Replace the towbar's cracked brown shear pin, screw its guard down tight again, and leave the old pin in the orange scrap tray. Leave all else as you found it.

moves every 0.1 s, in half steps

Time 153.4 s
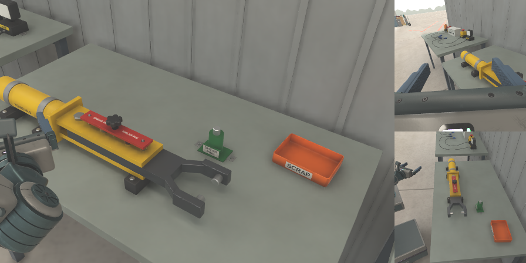C539 R421603376451507587587502549110e390537306

hold
B500500495
B500500482
B500500463
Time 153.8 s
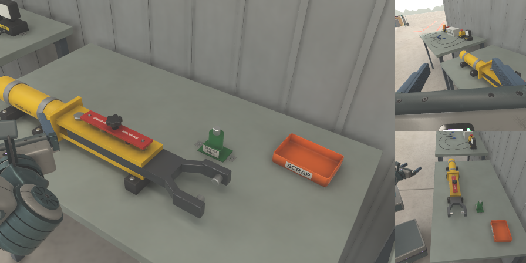C539 R423603375453507588588502547110e390537305

R502500499 B500500446
B500500435
B500500430
B500500429
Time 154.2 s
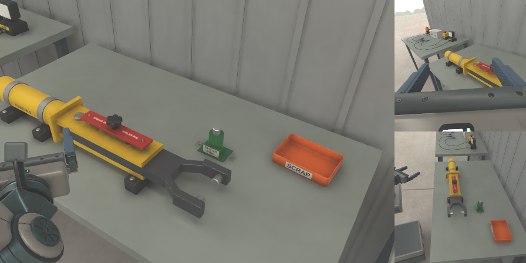C539 R436603367470507595595502530110e391537304

B500500435
B500500446
B500500463
B500500481
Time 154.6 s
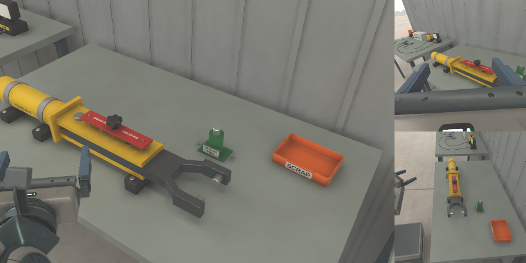C539 R445603359484507598599502516110e391537303

B506500495
R498500501 B519500502
B536500502
B549500502
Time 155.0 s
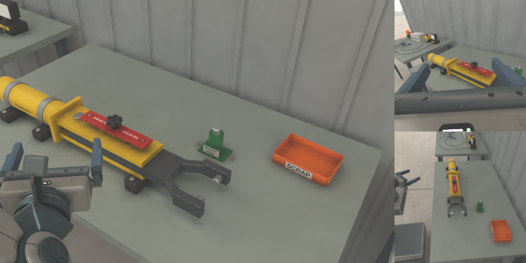C539 R449603367484507598599502516110e395537309

B555500501
B552500501
B542500500
B526500500
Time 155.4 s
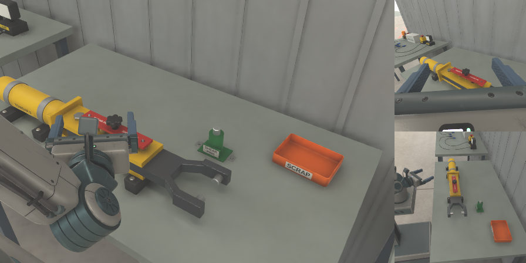C539 R460603385484507598599502516110e405537327

hold
hold
hold
hold
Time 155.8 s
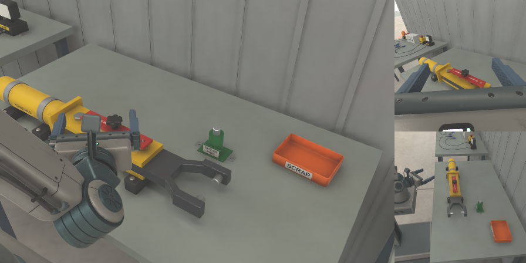C539 R460603385484507598599502516110e406537329

hold
hold
R504518515483488499500
R510538533463474497500
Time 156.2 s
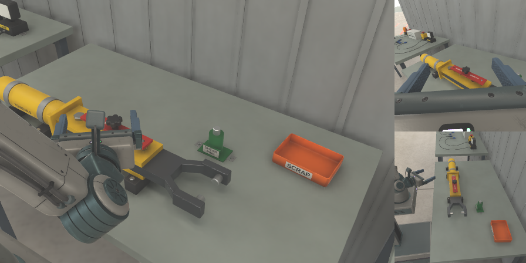C539 R460605386479514597598503521110e407537330

R518560553442460497500
R519574563428452493467
R519582573419448485500
R516582581417446476500
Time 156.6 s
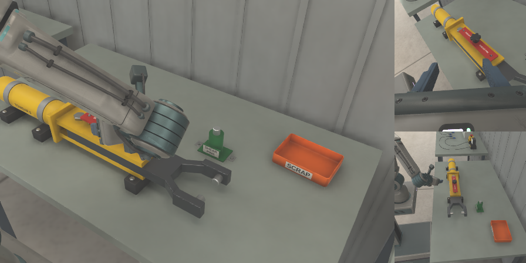C539 R464620400453560565586515549077e417537343

R511572593421448465500
R504560604429450453500
R490546616442454444500
R473534623457456440500
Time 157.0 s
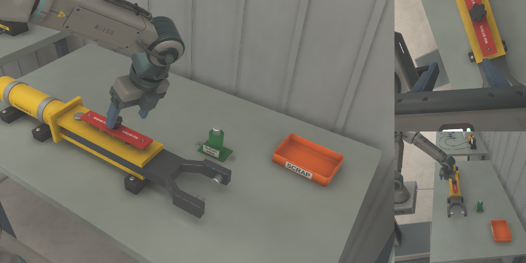C539 R463632422466593512571517568077e421541362

R454530620475460443500
R444528607489464449500e453510547
R448524581499472462500e457508533
R458518556502480475500
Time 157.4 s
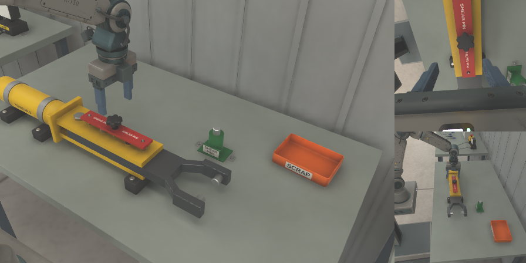C539 R452638443496600500556502583077e412543373

R478510527502490487500
hold
R500500500
R502500499500500500500
hold
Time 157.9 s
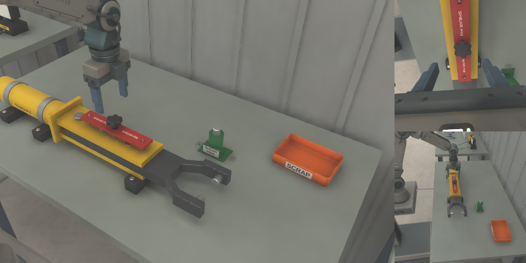C539 R451639445500600500554500584077e410543374

R500502500500504500478
R498508501500522500500
R500516503500542500500
R498524504500556500500
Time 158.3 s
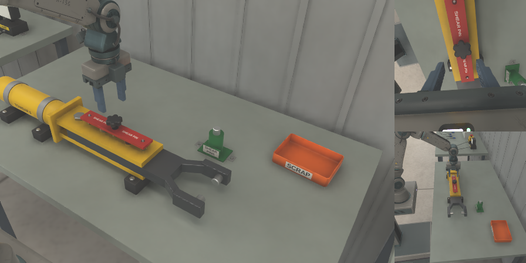C539 R451640445500600500565500576055e410544375

R498526504500564500500
R497528505501566502500
R497528505501566502500
R500528506500566500500
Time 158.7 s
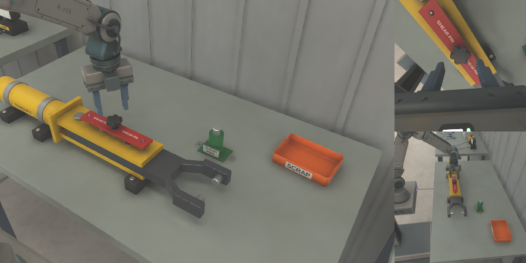C539 R450646446500600500592500539055e408546380

R498526504500566500500
R498532504500558500500
R498538504500546500500
R500542503500528500500
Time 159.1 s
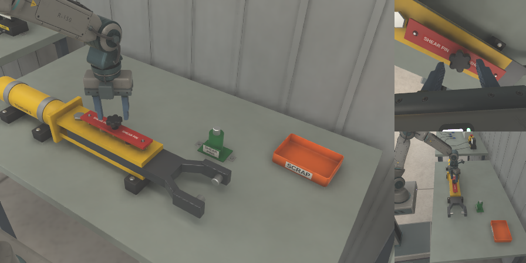C539 R450653447500600500600500499055e406548385

R500542500
R500528497
R500514500500500500460
R500504500500500500460
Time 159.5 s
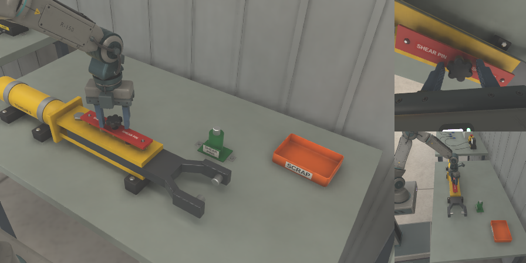C539 R450659447500600500600500494047e406550388

R500500500500500500460
R500500500500498500490
R500500500500498500490
R500500500500500500490
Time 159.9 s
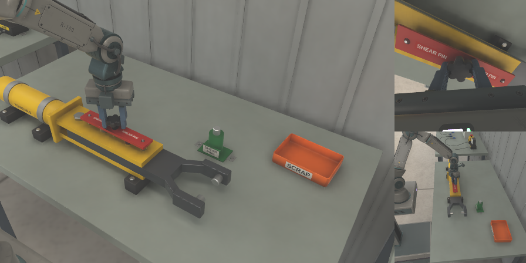C539 R450659447500600500600500494039e406550388

hold
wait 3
R500500500500454500500
R500500500500408500500
R500500500500386500500
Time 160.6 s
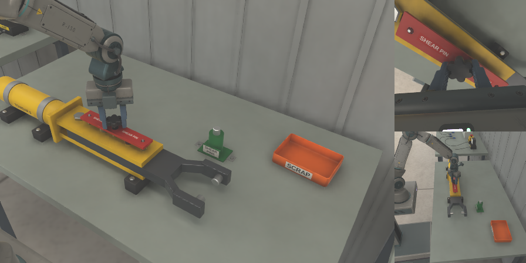C539 R450659447500600500597500524039e408549387

R500500500499386498500
R498498501499384498500
R497498500499384498500
R497498500500384497500
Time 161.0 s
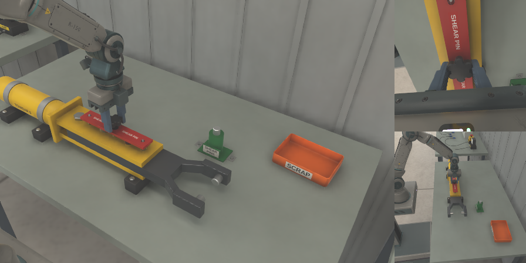C539 R450659447499600500550500587039e414549385

R497498500500382497500
R496498498500382497500
R496498498500384497500
R496498498502384499500
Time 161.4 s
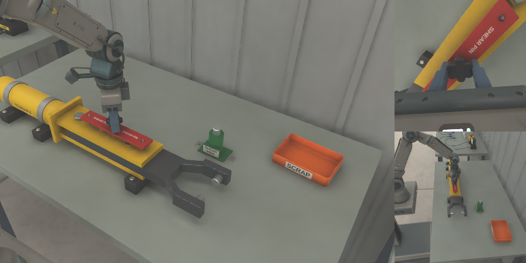C539 R450659448500600500470500596039e418548383

R497498497500384500500
R496498495499384498500
R496498495499384498500
R496498495499384498500
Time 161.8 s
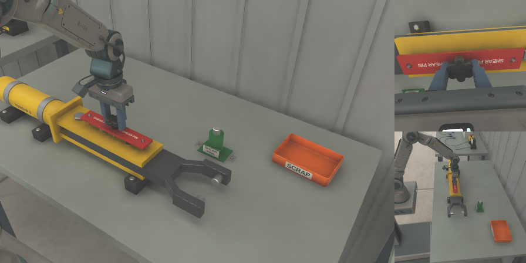C539 R450659448500600500410500544039e423548381

R496498495499384498500
R498498494500384497500
R498498494500384497500
R499498496500384497500
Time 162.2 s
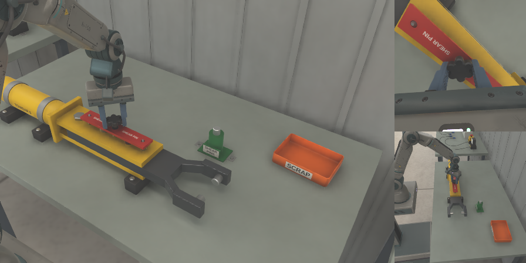C539 R450659448499600500406499465039e427548379

R499498496500384497500
R499498496500384497500
R499498496500384497500
R500498497500384497500
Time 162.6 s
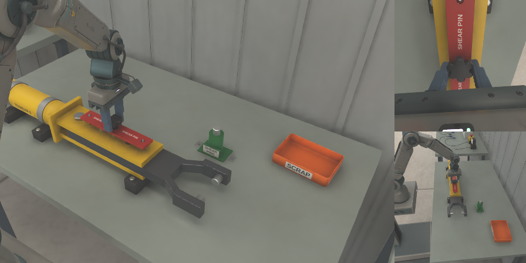C539 R450659448499600500462499408039e432549377

R500498497500384497500
R500498497500384497500
R502498499500390497500
R500498500500428497500
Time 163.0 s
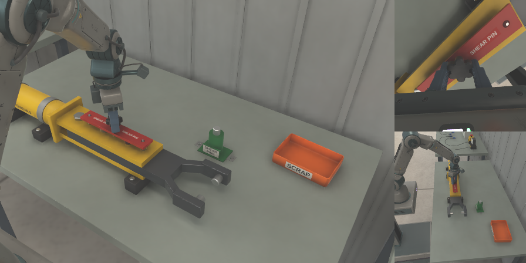C539 R450658447499600499540500408039e437550375

hold
R500498500502496499500
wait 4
R500496500
hold
hold
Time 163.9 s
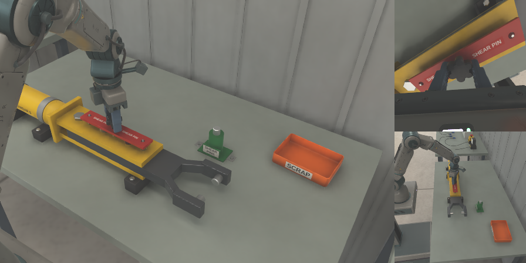C539 R450658447499600499551500414039e438550375

R500496500502500499514
hold
hold
hold
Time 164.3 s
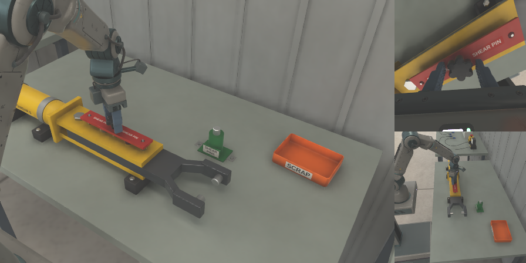C539 R450658447500600500551500414053e438549375

R500500500500524500500
R500500500500566500500
R500500500500600500500
R500500500500614500500
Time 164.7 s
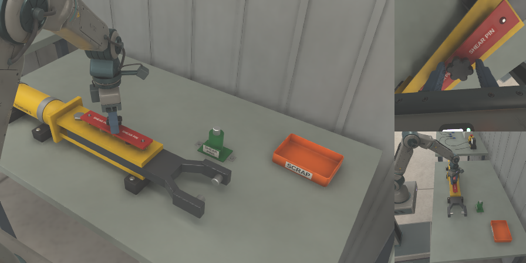C539 R450658447500600500514500401053e435549376

R500498500500614500500
R500500500500614500500
R500500500503614500500
R500500500503614500500
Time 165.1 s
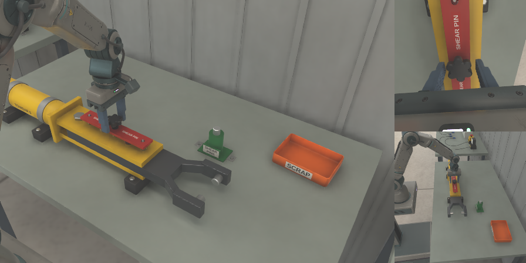C539 R450658447500600500438500421053e430548377

R500498497500614500500
R500500500498614501500
R500500500501614502500
R500502500501614502500
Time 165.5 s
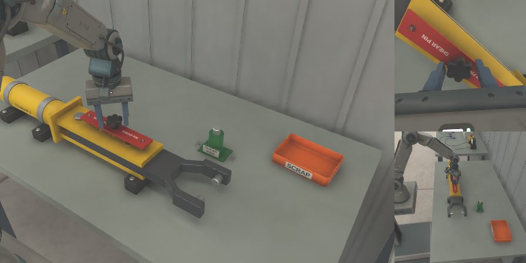C539 R450658447500600500401500490053e425548379

R502500499500614500500
R500500500500614500500
R500500500501614502500
R500500500501614502500
